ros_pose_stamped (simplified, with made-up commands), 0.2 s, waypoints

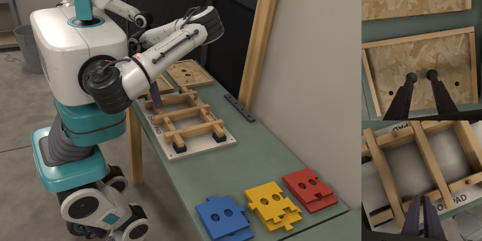R 309 22 54, 21 -15 -96, -59 -81 0, 8. L 376 300 32, 0 0 -100, -6 -100 0, 37. Base. Camera -125 -842 707, 42 68 -60, 87 -50 5
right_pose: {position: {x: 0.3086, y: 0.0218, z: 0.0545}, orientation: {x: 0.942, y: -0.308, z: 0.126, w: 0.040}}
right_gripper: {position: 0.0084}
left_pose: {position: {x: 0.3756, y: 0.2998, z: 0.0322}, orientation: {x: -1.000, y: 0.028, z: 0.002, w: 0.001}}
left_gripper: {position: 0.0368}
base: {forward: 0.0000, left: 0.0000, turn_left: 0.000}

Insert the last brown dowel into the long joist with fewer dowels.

right_pose: {position: {x: 0.3087, y: 0.0218, z: 0.0528}, orientation: {x: 0.942, y: -0.308, z: 0.124, w: 0.040}}
right_gripper: {position: 0.0264}
left_pose: {position: {x: 0.3757, y: 0.2998, z: 0.0328}, orientation: {x: -1.000, y: 0.028, z: 0.002, w: 0.001}}
